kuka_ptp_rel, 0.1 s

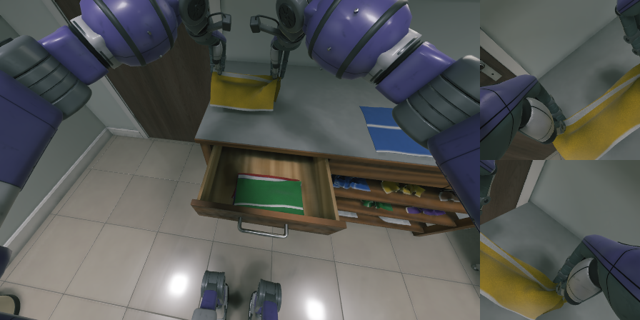R joints 114 14 -72 67 49 -76 48, 696 -25 952, 2 0 -100, 100 4 2, 0, tips 10 47 121, 18 55 125, 4 57 126, -13 50 122. L joints 114 32 -72 75 59 -71 36, 694 149 953, 1 0 -100, -100 10 -1, 0, tips 14 -48 121, 18 -59 126, 4 -57 125, -13 -51 122. Torso joints 358. Base. Head 8 56. Camera 177 10 1225, 55 8 -83, 14 -99 0

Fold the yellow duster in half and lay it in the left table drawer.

R: PTP_REL {A1 -0.01, A2 0.08, A3 0.02, A4 0.08, A5 0.01, A6 -0.01, A7 -0.01}
L: SET_middle({middle_x 0.0, middle_y 1.4, middle_z -0.4})
